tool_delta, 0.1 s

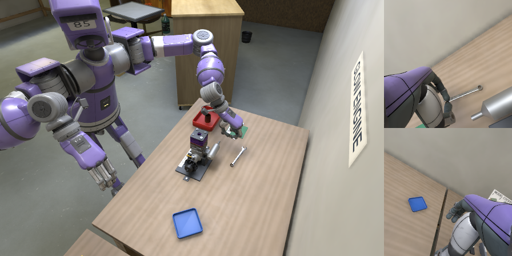R -259 534 396, 0 100 0, 78 0 -62, 69, tips 15 5 125, 21 89 125, 4 89 126, -12 89 122. L 163 709 713, 0 100 0, -92 0 40, 1, tips 18 -34 107, 19 -55 108, 7 -45 63, -10 -43 56. Base. Camera 796, 0 68 74, 100 1 0

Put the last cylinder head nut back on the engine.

R500500500500500500501t500500500i500500500m500500500r500499500 L511510448500500459499t501493497i501506496m500500500r500500500 B500500500
